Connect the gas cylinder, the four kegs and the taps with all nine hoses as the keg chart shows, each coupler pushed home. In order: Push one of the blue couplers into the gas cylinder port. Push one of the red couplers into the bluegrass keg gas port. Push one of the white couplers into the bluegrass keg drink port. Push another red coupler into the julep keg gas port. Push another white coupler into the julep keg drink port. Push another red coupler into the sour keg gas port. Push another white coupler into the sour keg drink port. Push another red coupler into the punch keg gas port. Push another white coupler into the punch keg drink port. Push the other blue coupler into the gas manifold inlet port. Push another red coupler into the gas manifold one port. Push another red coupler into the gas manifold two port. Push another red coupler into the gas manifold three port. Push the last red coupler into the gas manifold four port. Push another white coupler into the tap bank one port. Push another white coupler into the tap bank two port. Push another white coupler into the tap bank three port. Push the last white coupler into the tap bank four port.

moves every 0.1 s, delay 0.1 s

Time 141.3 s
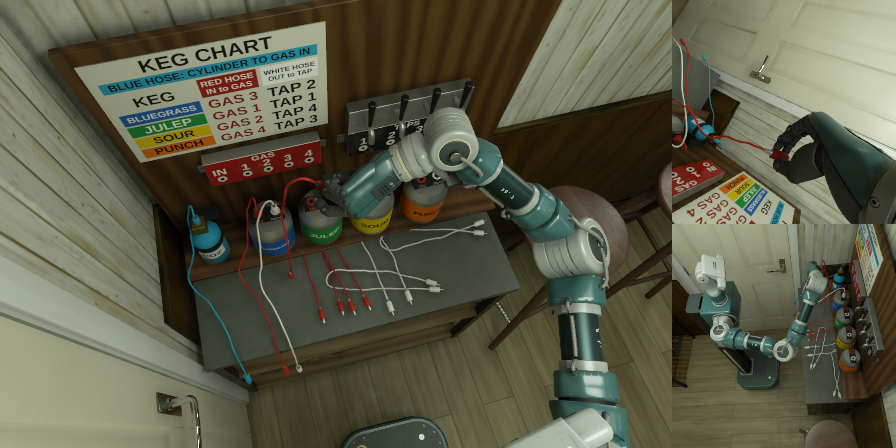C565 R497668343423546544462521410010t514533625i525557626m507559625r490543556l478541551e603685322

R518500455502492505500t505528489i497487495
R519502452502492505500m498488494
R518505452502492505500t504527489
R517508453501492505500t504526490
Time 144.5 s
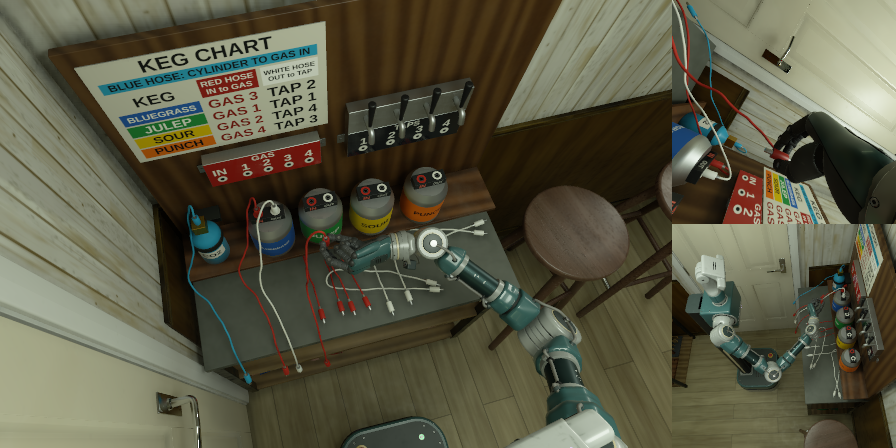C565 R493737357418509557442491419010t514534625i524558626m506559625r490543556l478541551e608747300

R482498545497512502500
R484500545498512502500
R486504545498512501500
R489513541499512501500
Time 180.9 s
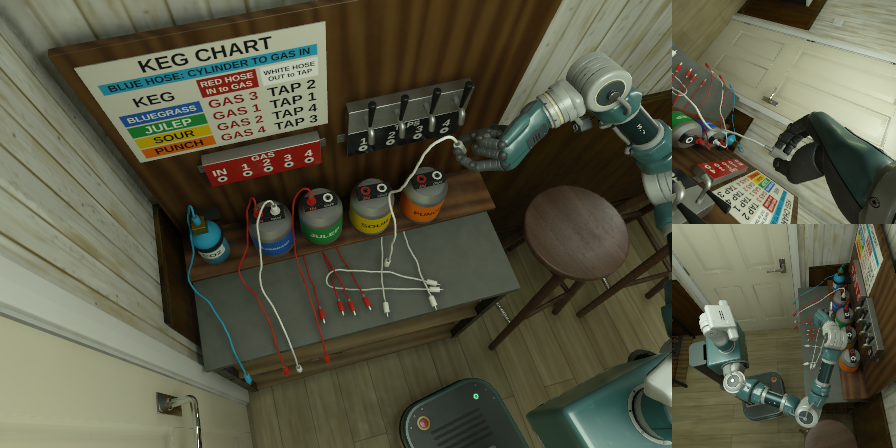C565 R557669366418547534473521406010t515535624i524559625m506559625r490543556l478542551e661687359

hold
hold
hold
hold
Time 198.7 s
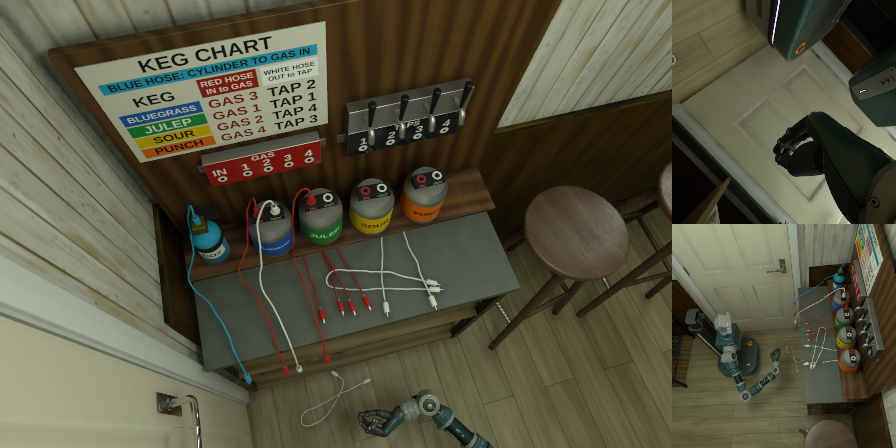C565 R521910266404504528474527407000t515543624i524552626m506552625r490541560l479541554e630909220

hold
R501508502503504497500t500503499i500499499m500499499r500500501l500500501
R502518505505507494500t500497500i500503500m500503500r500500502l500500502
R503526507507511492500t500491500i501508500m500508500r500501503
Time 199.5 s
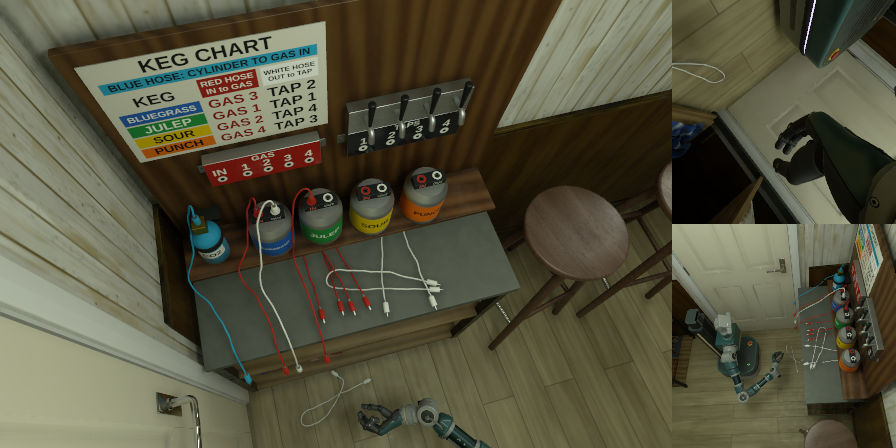C565 R524929273418516554458546422014t515532624i524562625m506561625r490541564l478540558e635906215

R504538511504516490500r500499501
R504538512502517490500r500499501l500499501
R505538512500518491500
R504537513497518493500
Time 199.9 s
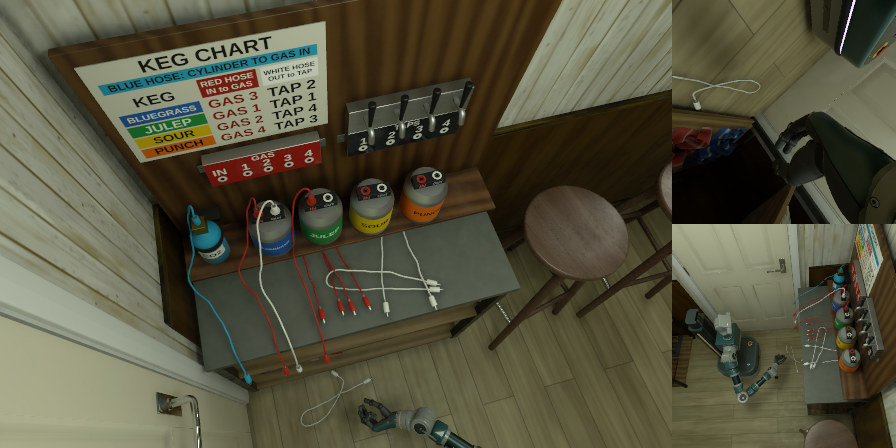C565 R527945279436524573447554435015t515532624i524562625m506561625r490540566l478540559e635906214

R504536513495518495500l501499501
R503534513492518497500
R504531512490517499500
R503526512488516501500
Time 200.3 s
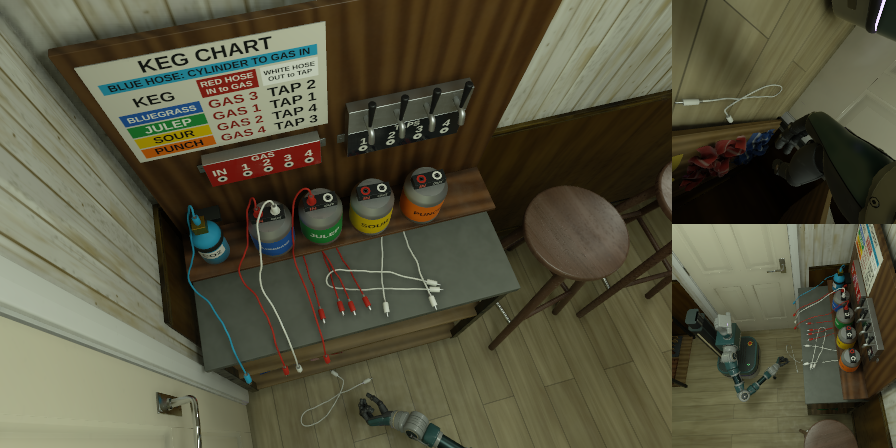C565 R529959285455535582433548443015t515532624i524562625m506561625r490540566l479539560e630913213

R503523511486515502500
R502519510486513504500
R502518510486512505500
R502517510485512506500
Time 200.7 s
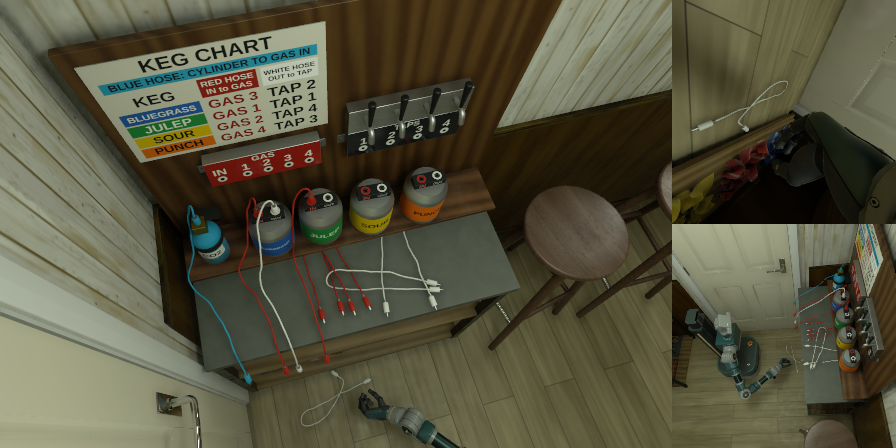C565 R531968289468549581421533449015t515532624i524562625m506561625r490540566l479539560e625919213

R501518511485512506500
R501519512485512506500
R501522514486512506500
R501526517486512506500
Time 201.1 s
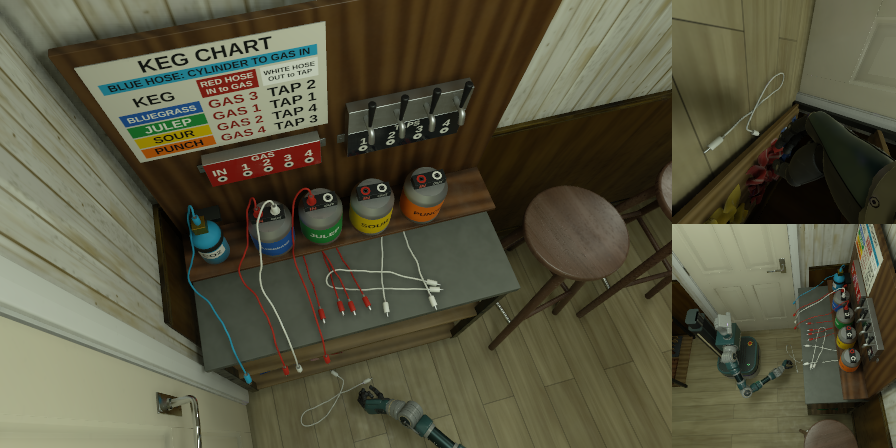C565 R532978294476563574410515458015t515532624i524562625m506561625r490540566l479539560e620924214

R500531520486511506500
R499536523487510506500
R497540525490509505500
R497535523494506503500
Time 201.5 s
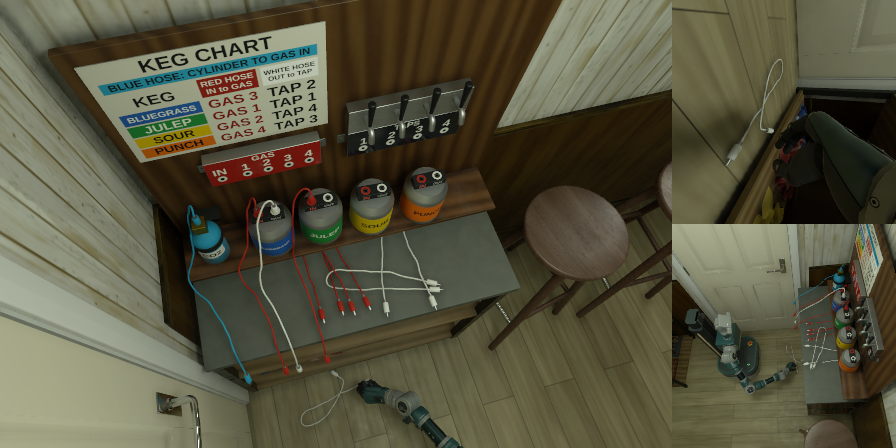C565 R531993304480573565405501470015t515532624i524562625m506561625r490540566l479539560e608929218

R497527518
R498514510499501500500
hold
R500499501
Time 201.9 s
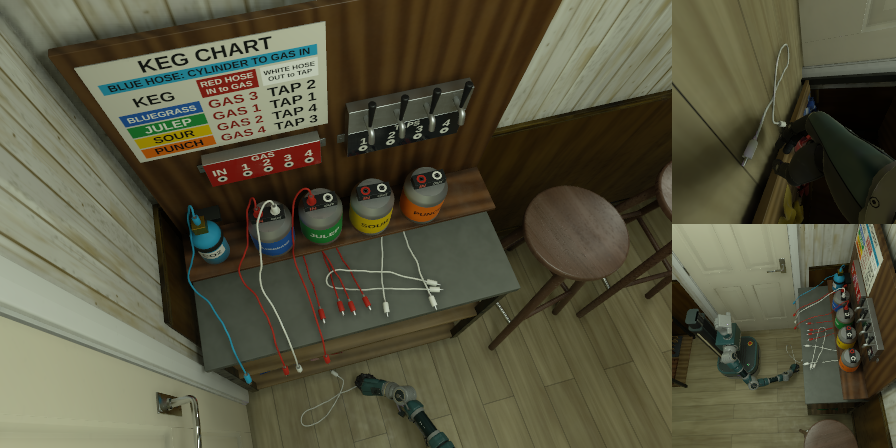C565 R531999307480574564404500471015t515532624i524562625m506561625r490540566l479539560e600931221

hold
R500500500
R500505498
R501511496
R501515497
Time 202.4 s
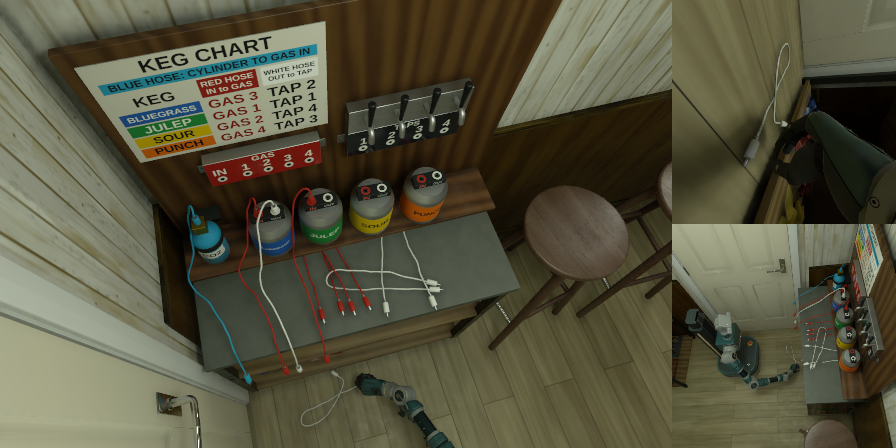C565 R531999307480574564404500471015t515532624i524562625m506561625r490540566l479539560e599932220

R500514500
R498514503
R497513505
R498513505
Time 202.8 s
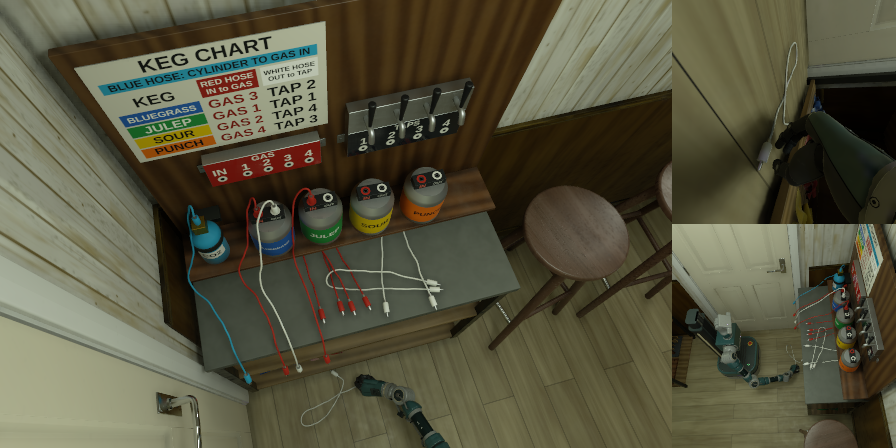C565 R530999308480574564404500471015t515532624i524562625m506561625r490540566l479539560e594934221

R500512501
R503509492500501499500
R507505483500503499500
R509505475500505499500
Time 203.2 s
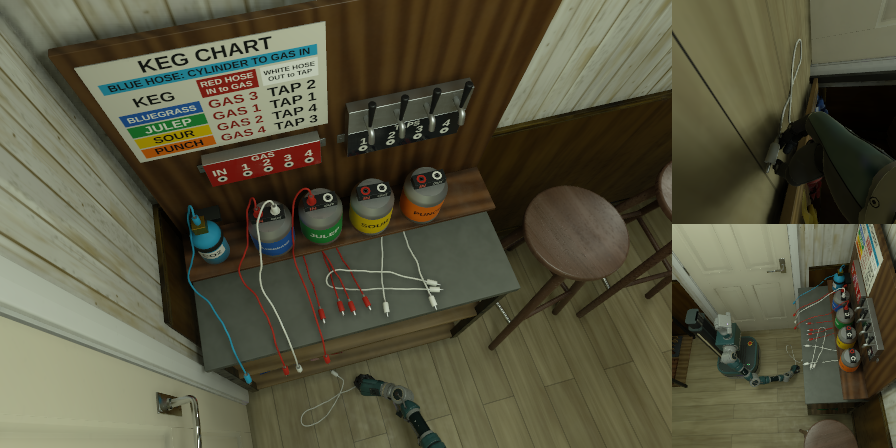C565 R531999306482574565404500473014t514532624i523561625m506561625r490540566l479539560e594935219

R509504471499507499500
R508504470499508499500t501504499i501500500m500498499r500500499l500500499
R507504470499508499500t501509498i500498500m500496499r500500497l500500497
R505504469499507499500t501511497i500497499m500495498l501500497
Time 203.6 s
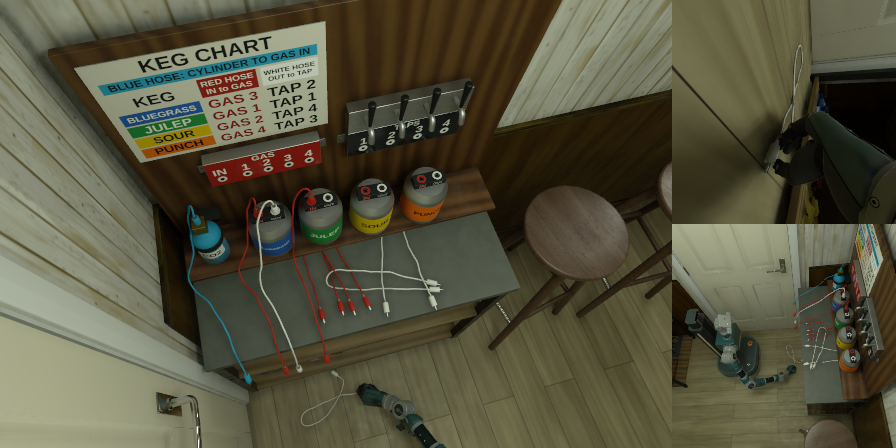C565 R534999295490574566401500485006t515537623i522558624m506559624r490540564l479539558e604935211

R504504469499507500500r500500497
R502503469500507500500t499493502i502505502m500504502r500500502l500500502
R501502469500507500500t499490503i502508503m500505502r500500502l500500502
R499502469499506500500i503509503
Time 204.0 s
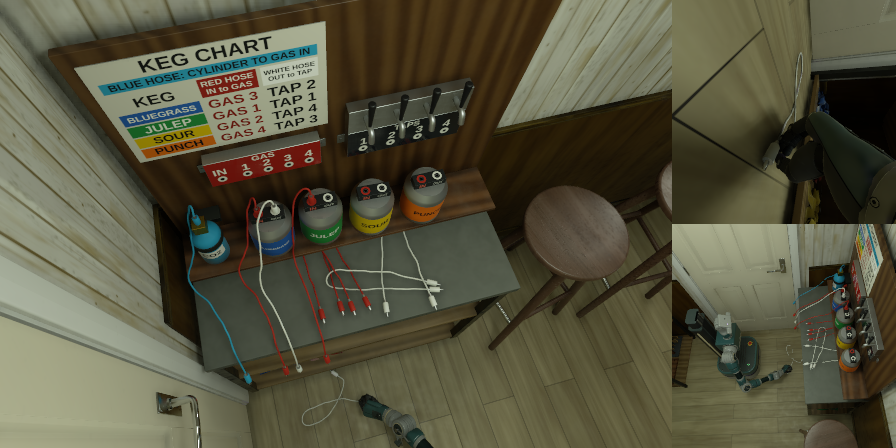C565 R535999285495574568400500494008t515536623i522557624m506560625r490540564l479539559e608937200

R499503469499506499500i503508502r500500502l500500501
R499504471499506499500i503507502
R500503474499506499500i503507502r500500501
R500496483
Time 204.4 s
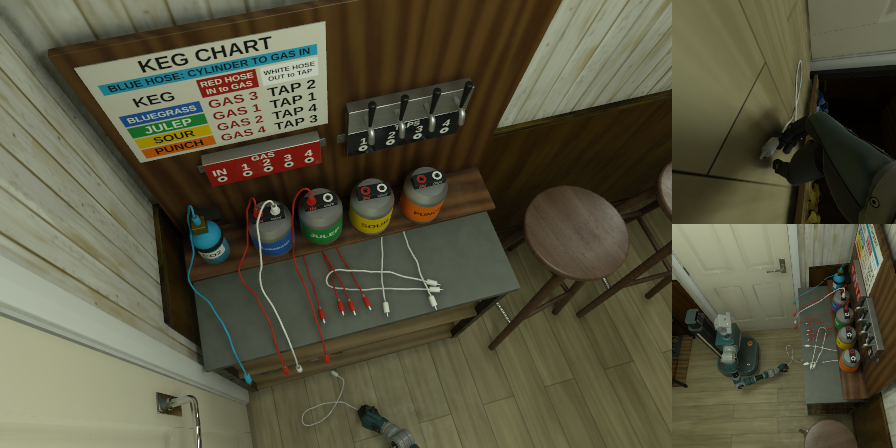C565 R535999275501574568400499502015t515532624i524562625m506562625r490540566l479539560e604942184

R500487493498499498500
R500476502497493496500e512493511
R500471505495489495500i499497499
R500474503493486494500i498495499
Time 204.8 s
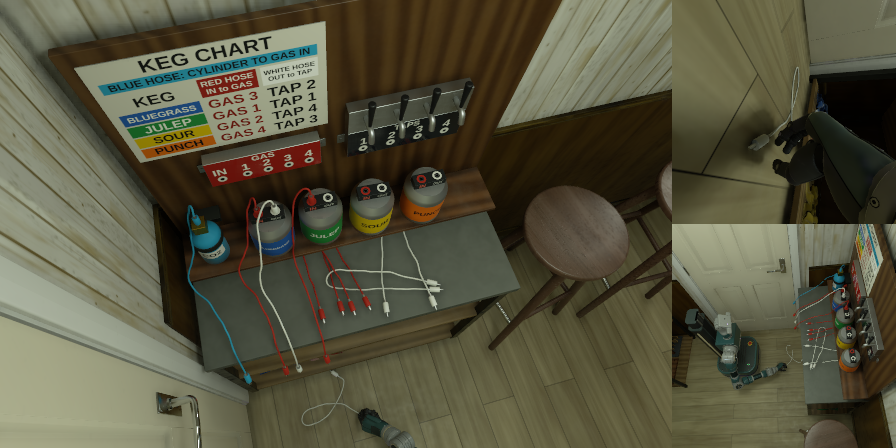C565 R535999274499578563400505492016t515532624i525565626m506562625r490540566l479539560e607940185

R501480502492484493500
R501485501492483493500
R501488500492484493500
R501490499492484493500
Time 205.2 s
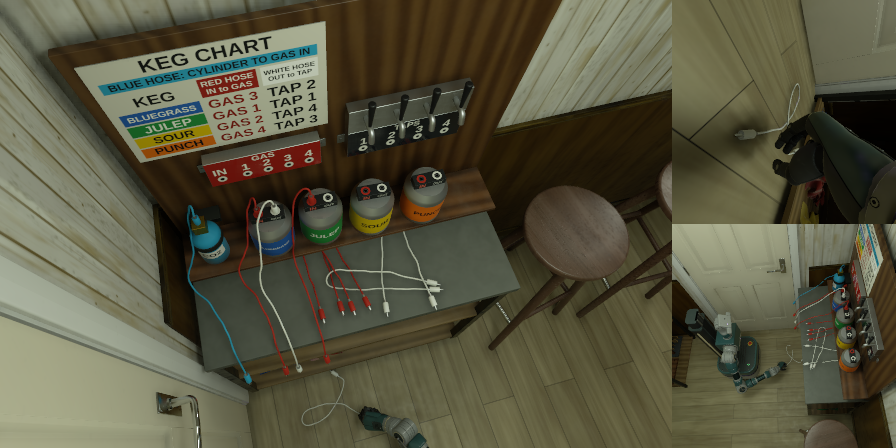C565 R535995274494584554405512472015t515532624i524562626m506562625r490540566l479539560e613935198

R502492500492484492500
R502494500492484493500
R501495500492484493500
R501497500492484493500
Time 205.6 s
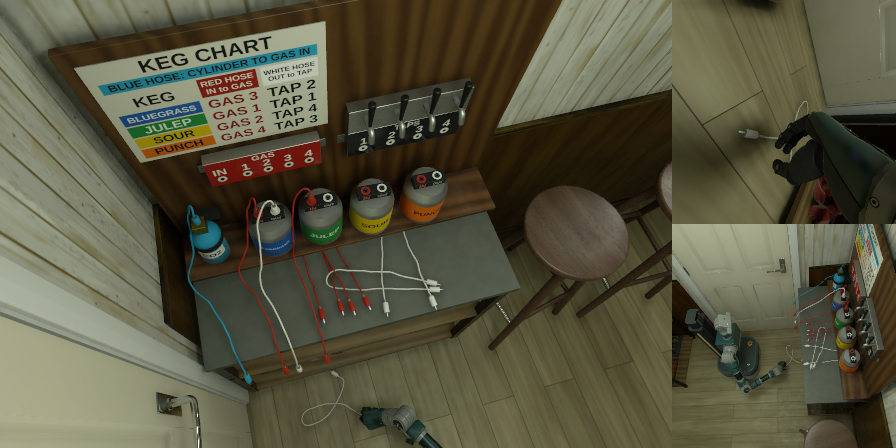C565 R535993273492591542417517447015t515532624i524562626m506562625r490540566l479539560e612931209

R500498501492484493500
R500499500492484493500
R500499501492484492500
R500500501493484492500
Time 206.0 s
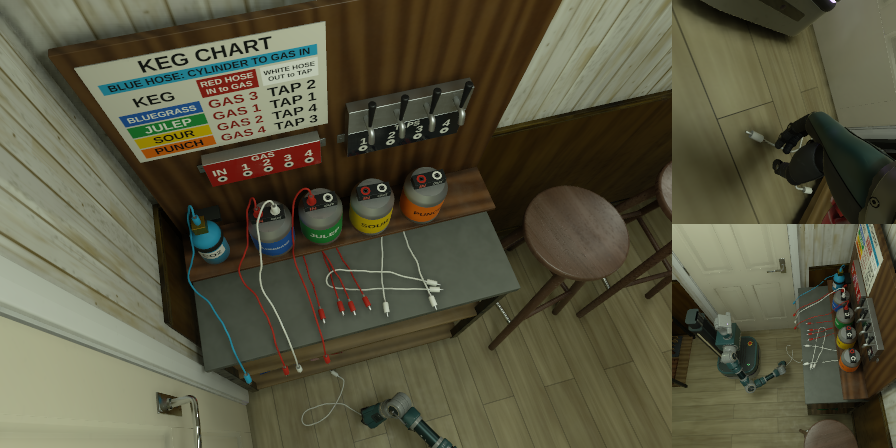C565 R536993273493595531431517430015t515532624i524562626m506562625r490540566l479539560e607929220

R500501501493484493500
R500502500492484493500
R500502501492484492500
R500503501492484492500
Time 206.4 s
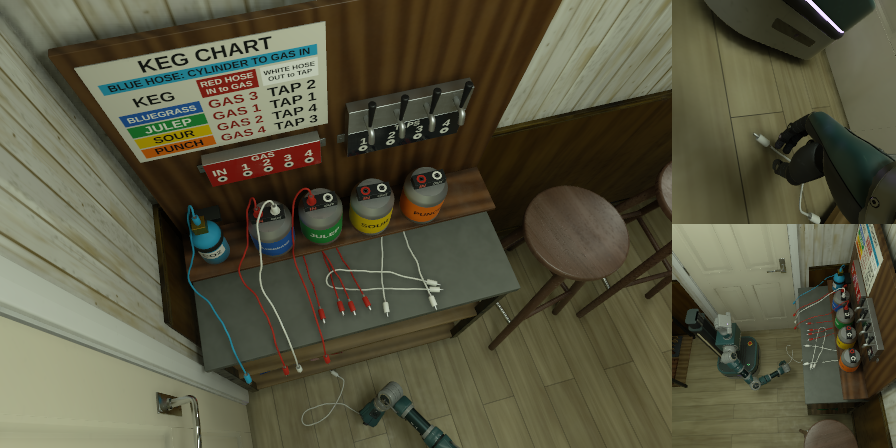C565 R536994273497598519451515414015t515532624i524562626m506562625r490540566l479539560e598926229

R500503501492484493500
R500504501493484493500
R500504501493484492500
R500504501493484492500
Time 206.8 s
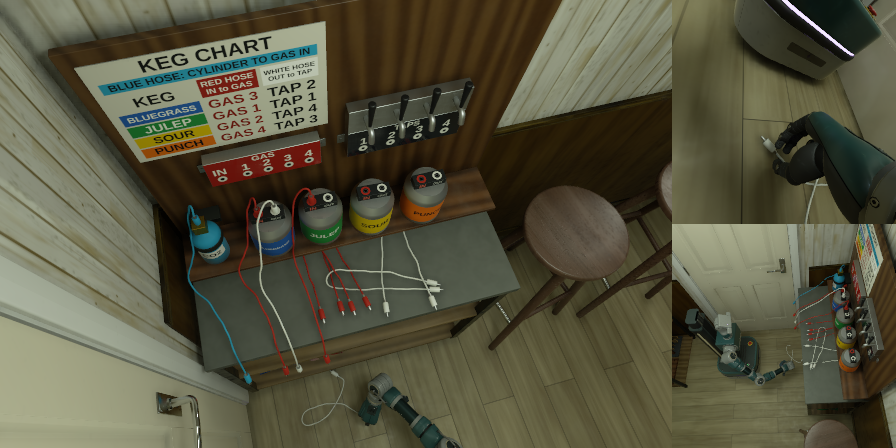C565 R536996273505600506476507403015t515532624i524562626m506562625r490540566l479539560e588924236

R499504501493485493500
R499504501494487494500
R500503500495490495500
R500501500
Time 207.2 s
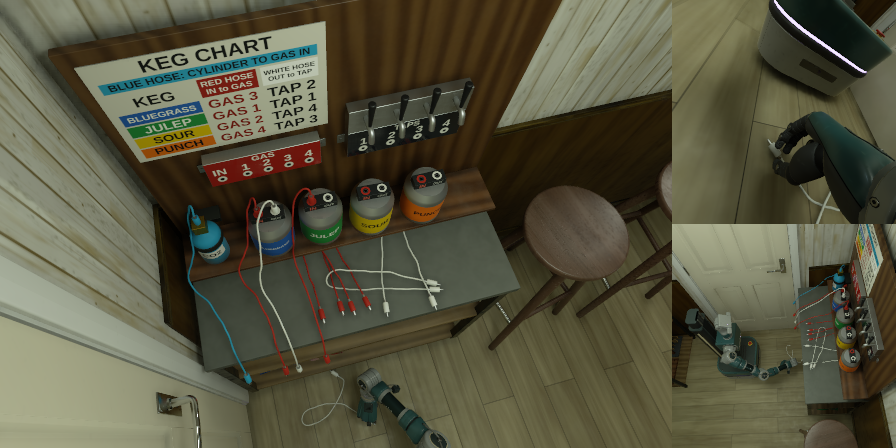C565 R537997273512599499492500400015t515532624i524562626m506562625r490540566l479539560e576921241

hold
hold
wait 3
R501500501
hold
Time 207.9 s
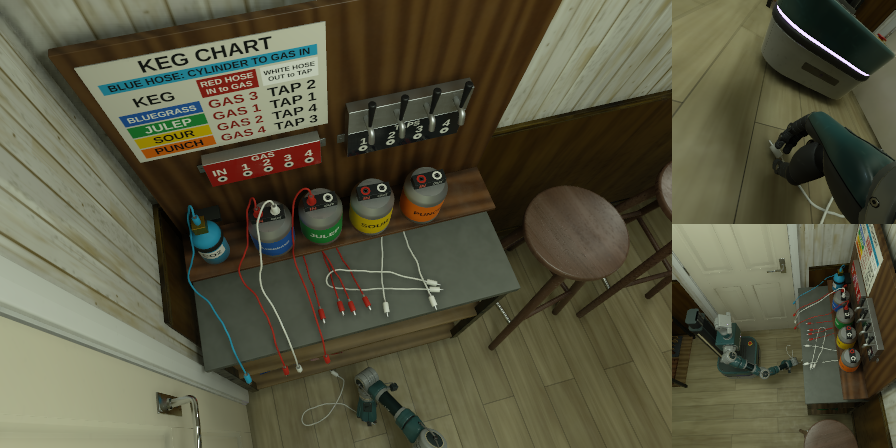C565 R537998273512599499492500400015t515532624i524562626m506562625r490540566l479539560e575921241

hold
hold
R499501497500507500500t500494500i500505499m500506500
R498503493500514500500
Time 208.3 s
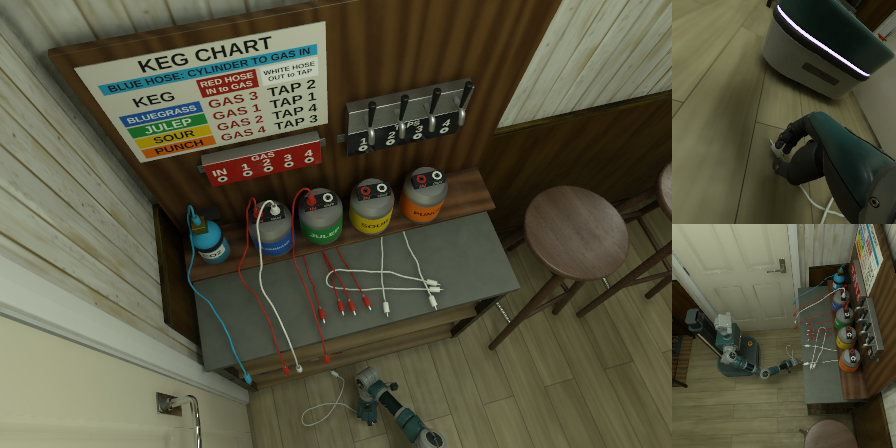C565 R536998273512599499489500401017t515531624i524562626m506563625r490540566l479539560e576921241

R498504491500518500500i500505500
R498503492500519500500
R498504492500520500500
R498504491500520500500
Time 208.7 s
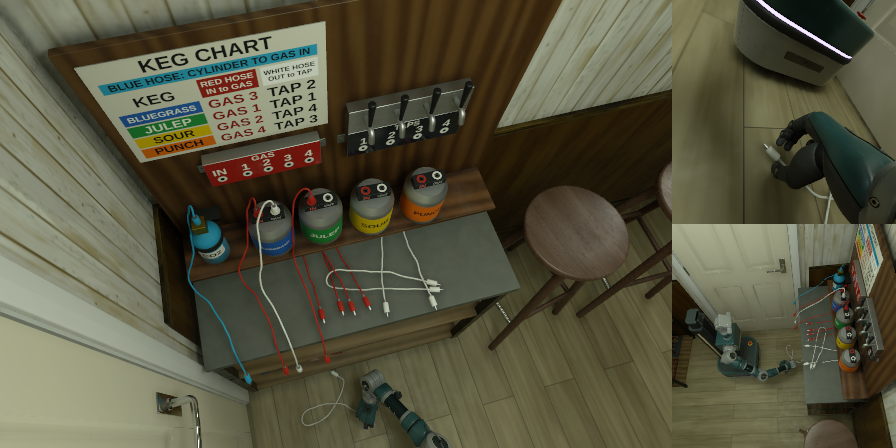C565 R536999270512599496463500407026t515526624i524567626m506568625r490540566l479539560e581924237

R498503491500518500500
R499503493500516500500
R499502496500510500500
hold
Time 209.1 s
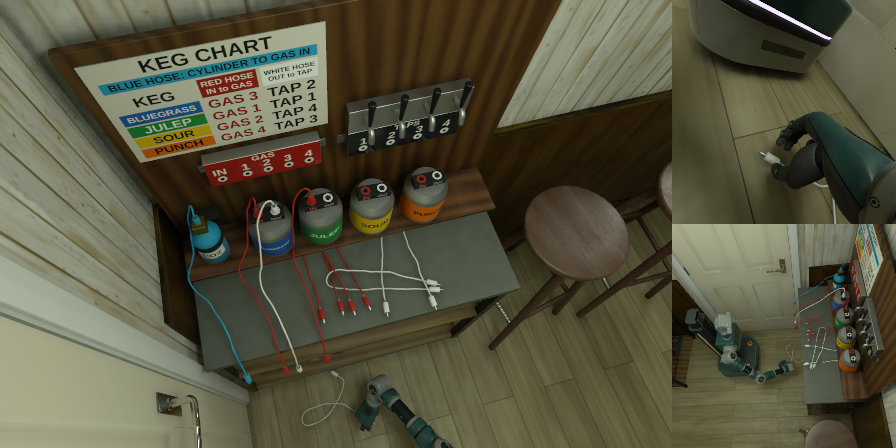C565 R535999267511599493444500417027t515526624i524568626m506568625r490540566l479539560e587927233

hold
hold
R501512498500501500500
R501523497500502500500
R501527497500502500500
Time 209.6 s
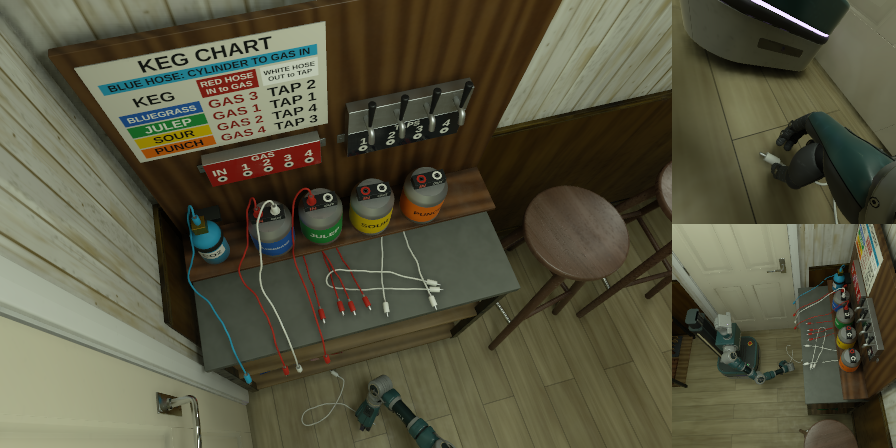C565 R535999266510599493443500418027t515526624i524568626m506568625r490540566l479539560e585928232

R500521500
R500512500
R500504500501500500500
hold
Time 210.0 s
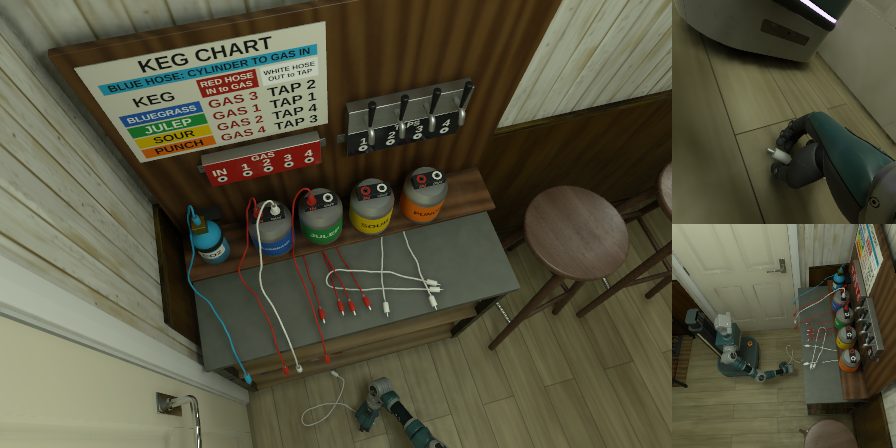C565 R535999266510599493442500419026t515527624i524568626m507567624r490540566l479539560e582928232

hold
R500503501t500505500i500494500m500497501
R499503501
Ri500494500
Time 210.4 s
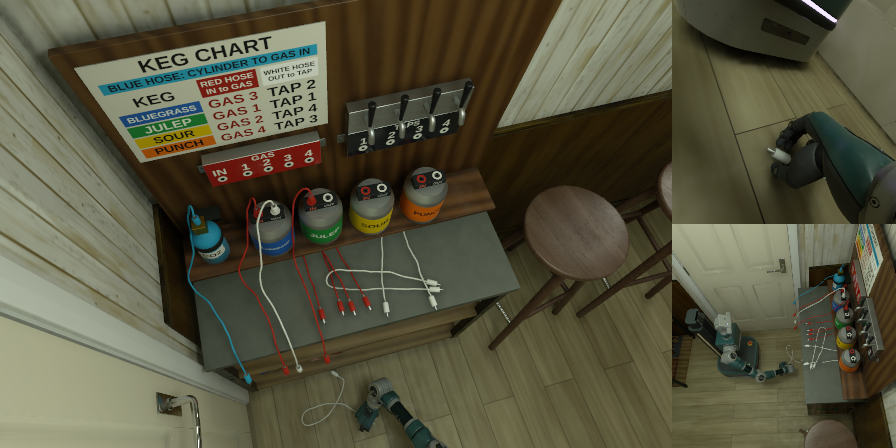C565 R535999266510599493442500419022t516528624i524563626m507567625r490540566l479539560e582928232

Rt499505500i500494500m499496501
Rt499505500i500494500
Rt499505500i500494500m499495501
Rt500501499i499499499m499495500
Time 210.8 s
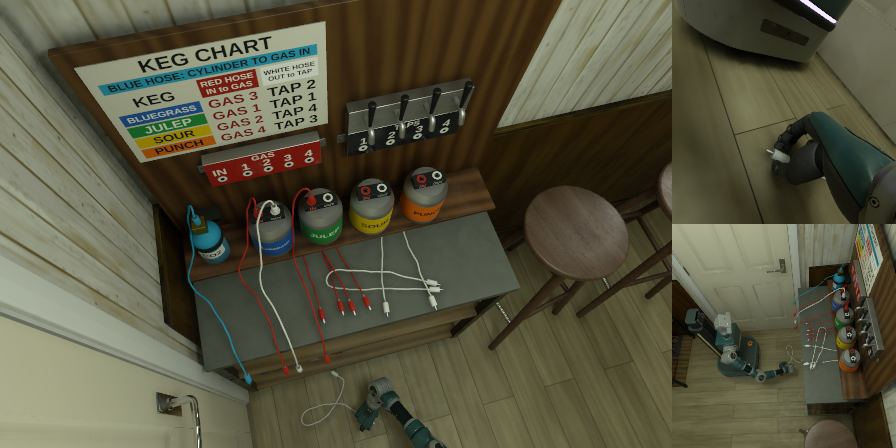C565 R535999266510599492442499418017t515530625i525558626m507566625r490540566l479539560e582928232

R500504501m499494500
hold
Rt500501500i500499500
Rt499500500i501500500m499495500
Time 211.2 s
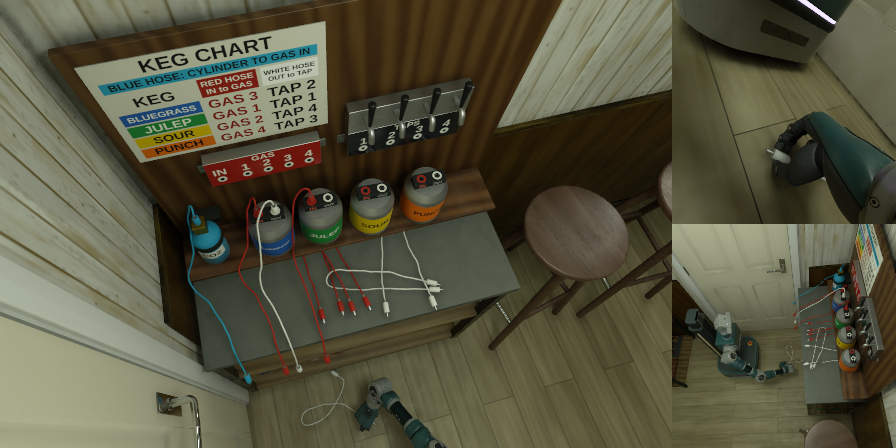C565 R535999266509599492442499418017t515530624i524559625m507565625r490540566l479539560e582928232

hold
hold
R500498502i499500500m499495500
R500492502
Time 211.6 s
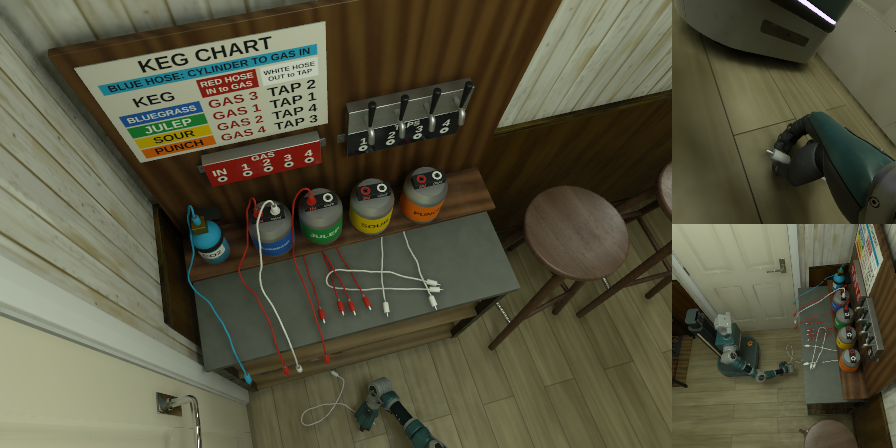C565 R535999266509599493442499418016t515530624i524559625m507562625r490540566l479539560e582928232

R500486501m500495500
R500484500t501500500m500495500
R501490499m500495500
R500496499m500495500
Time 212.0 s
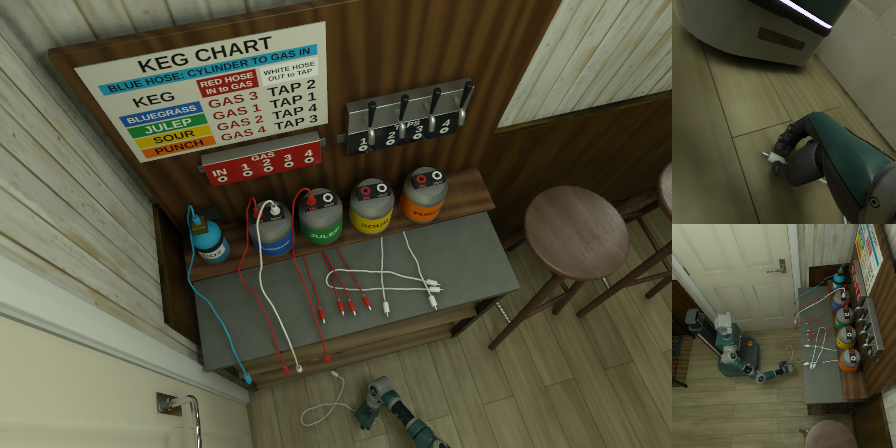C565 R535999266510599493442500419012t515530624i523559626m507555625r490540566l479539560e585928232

Rm500495500
Rt501511498i499495499m499496498r500500499l500500499
Rt500503500i500497500m500497500r499500500l500501500
Rt499505500i500495500m500499500r499500500
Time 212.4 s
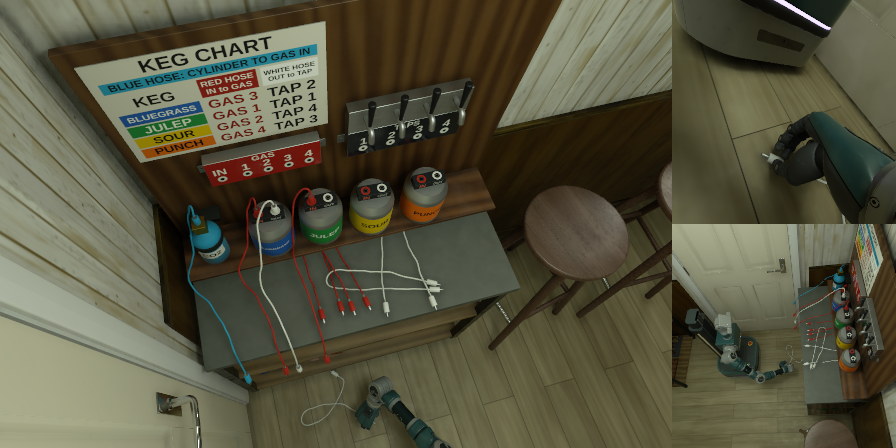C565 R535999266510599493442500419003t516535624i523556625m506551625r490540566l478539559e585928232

Rt499502501i501496500r500500501
Rt499504500i500495500l501500500
R500500500t500497500i500507500m500510500
Rt500490500i500515500m500516500
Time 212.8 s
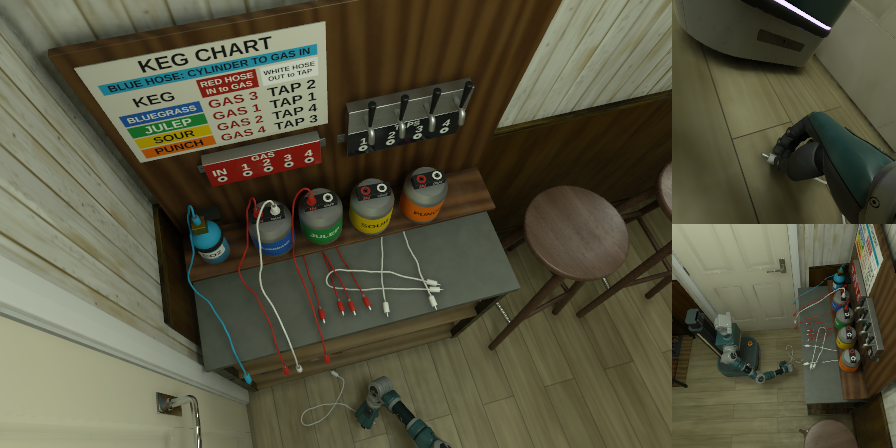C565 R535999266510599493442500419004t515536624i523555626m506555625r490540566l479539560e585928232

R500501500i500516500m500515500
Rt500493500i500508500
R500503500
R500507501500497500500
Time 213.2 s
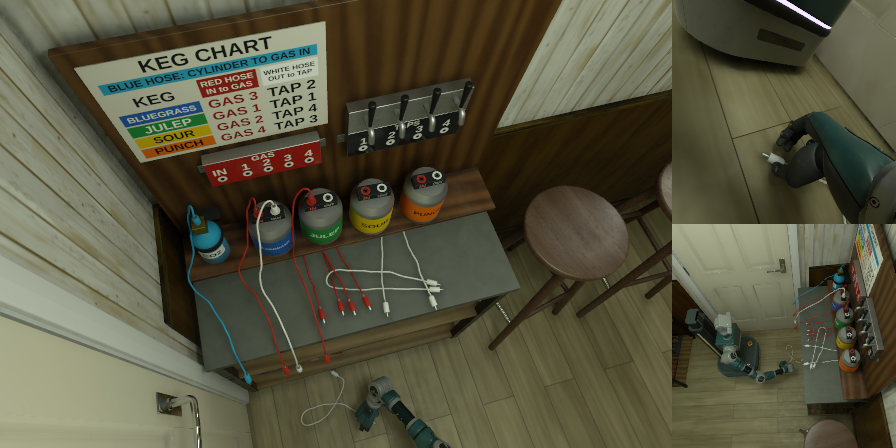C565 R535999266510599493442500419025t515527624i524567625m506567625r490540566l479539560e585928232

R500511502500496500500
R500511502500496500500
R501510501
R500505500
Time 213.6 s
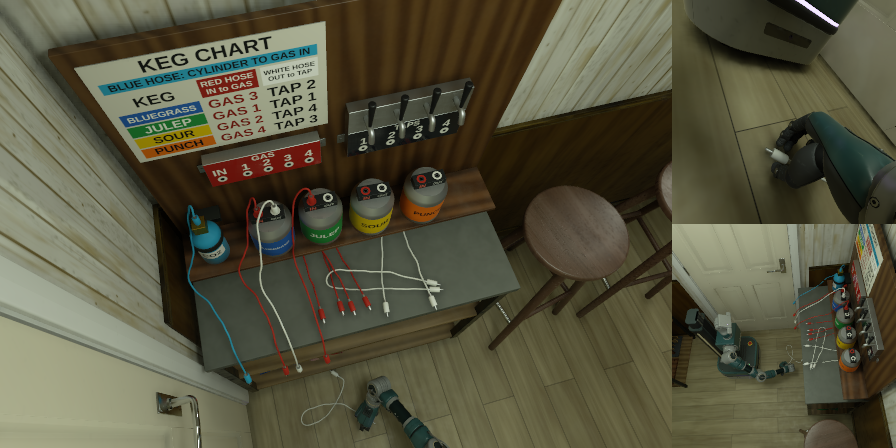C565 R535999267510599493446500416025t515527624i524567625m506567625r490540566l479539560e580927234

hold
hold
Rt500505500i500495500m500497501
Rm500496501
Rt500505500i500495500
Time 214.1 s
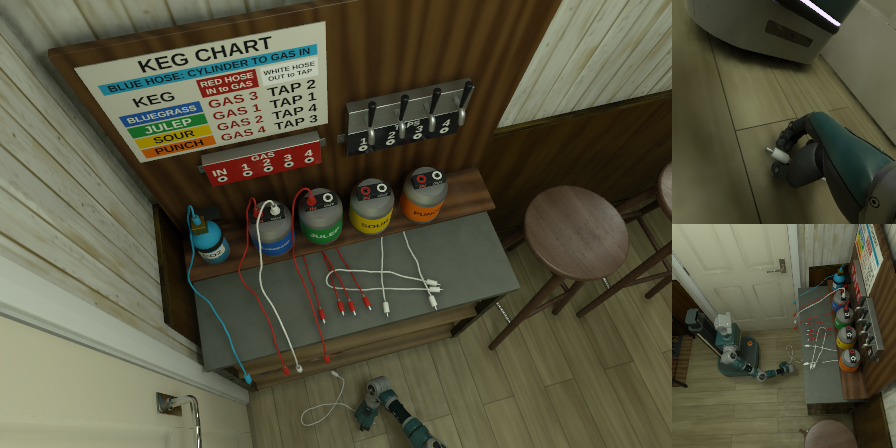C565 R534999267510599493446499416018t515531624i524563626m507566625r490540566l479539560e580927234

Rt500504500i500494500m500495500
Rt500504500i500495500m499494500
R502502500501500499500t500499500i500498500
Ri500500499m499494500
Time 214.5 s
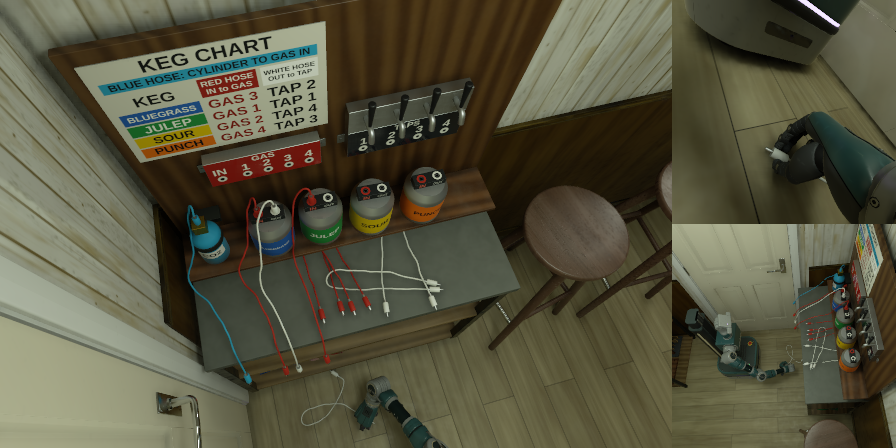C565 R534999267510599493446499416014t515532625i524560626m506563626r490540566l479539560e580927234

Rm500494499
hold
R502503501m500493499
hold
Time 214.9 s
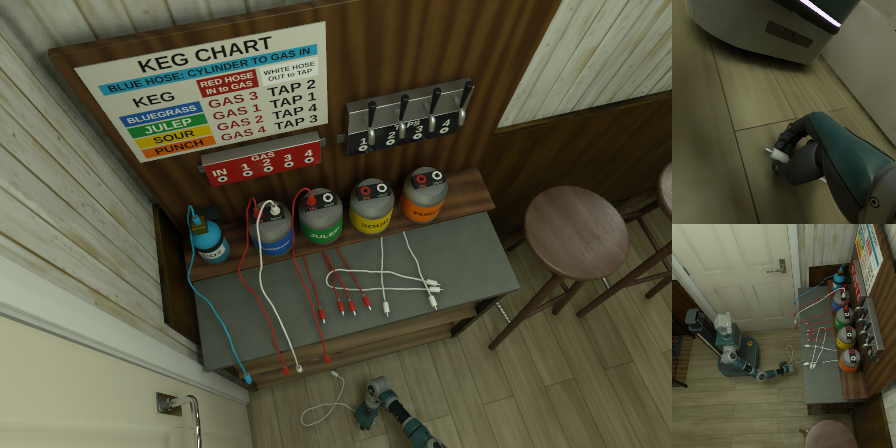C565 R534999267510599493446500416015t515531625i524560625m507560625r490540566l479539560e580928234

R502502501m500494500
Rt500505499i500499500m499498499r500500499
Rt501516495i499494498m499493496r500500497l500500498
Rt502525491i498489496m498488494
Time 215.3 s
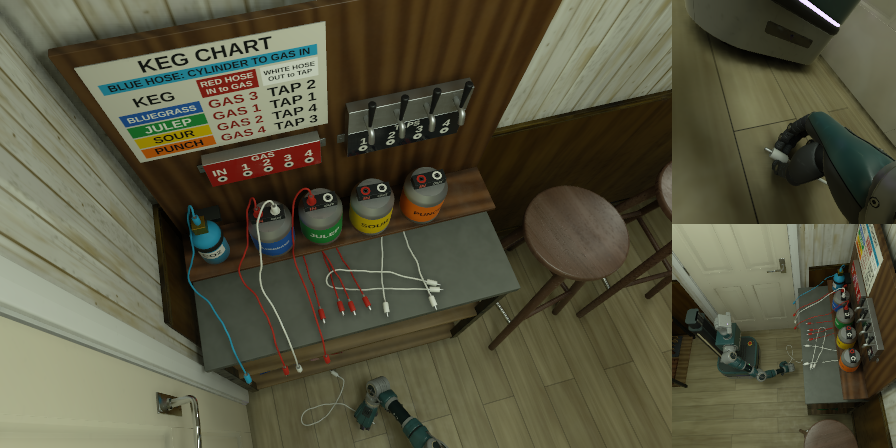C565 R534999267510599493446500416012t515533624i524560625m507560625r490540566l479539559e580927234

Rt503527489i497487495m499485493r500500497l500500497
Rt503525490r500500497
Ri498487495r500500497l501500498
Rr500500497l501501498
